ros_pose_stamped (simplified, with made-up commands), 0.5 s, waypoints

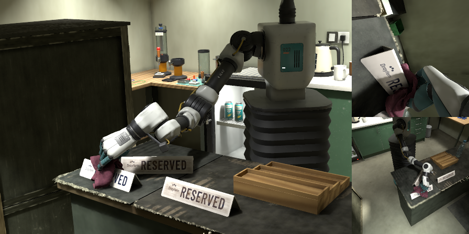R 453 -684 49, -44 -48 -76, 74 -68 1, 20, tips 7 24 124, 14 73 125, 7 45 63, -10 43 56, -22 42 51. Base. Camera 1939 -467 600, -97 1 -26, 2 100 -5
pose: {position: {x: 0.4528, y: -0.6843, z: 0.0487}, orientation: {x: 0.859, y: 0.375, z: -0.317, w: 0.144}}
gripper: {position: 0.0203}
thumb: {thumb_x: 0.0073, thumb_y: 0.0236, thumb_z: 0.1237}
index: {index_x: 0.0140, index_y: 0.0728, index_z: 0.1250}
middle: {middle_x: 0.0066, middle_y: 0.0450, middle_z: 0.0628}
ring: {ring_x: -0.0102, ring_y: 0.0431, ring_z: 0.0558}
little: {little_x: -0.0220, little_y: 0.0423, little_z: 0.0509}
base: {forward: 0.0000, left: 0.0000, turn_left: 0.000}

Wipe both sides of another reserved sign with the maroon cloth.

pose: {position: {x: 0.4544, y: -0.6826, z: 0.0464}, orientation: {x: 0.860, y: 0.379, z: -0.314, w: 0.139}}
gripper: {position: 0.0050}
thumb: {thumb_x: 0.0163, thumb_y: 0.0417, thumb_z: 0.1207}
index: {index_x: 0.0171, index_y: 0.0579, index_z: 0.1220}
middle: {middle_x: 0.0066, middle_y: 0.0444, middle_z: 0.0633}
ring: {ring_x: -0.0107, ring_y: 0.0426, ring_z: 0.0562}
little: {little_x: -0.0214, little_y: 0.0417, little_z: 0.0512}
base: {forward: -0.0001, left: -0.0001, turn_left: 0.000}
